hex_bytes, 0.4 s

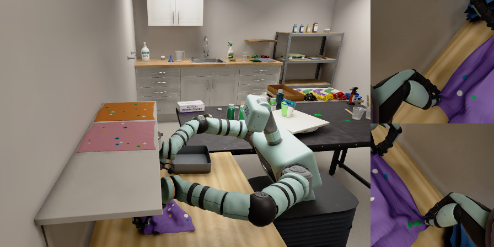R -168 684 905, -4 100 -1, -98 -4 -22, 0, tips 13 34 105, 17 45 106, 2 40 106. L -155 686 702, -8 100 0, 100 8 3, 0, tips 13 -31 104, 19 -42 105, 2 -41 105. Base. Camera 1504, 0 38 92, 100 0 0

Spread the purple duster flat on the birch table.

8505B16DE6C4815775FFF80080080080080080080080080082FA756CE8DA8178BFFFF800800800800800800800800800800800800
